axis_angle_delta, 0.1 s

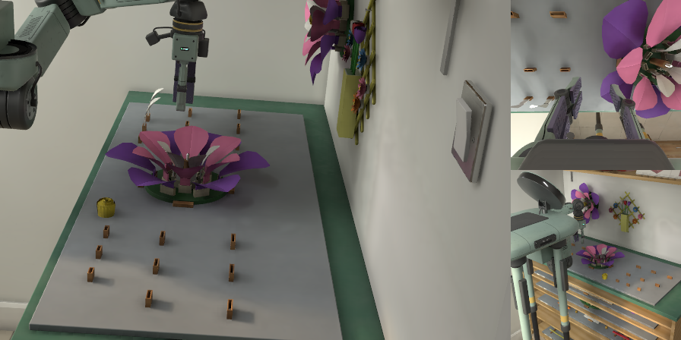R 564 163 149, -3 -1 -100, -1 -100 1, 48. Base. Camera 668 -1512 695, 4 92 -39, 100 -1 8

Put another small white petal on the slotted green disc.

position: -2.8 6.0 -0.6; rotation: 0.45 0.89 0.00 1.1
base: 0.0 0.0 0.0
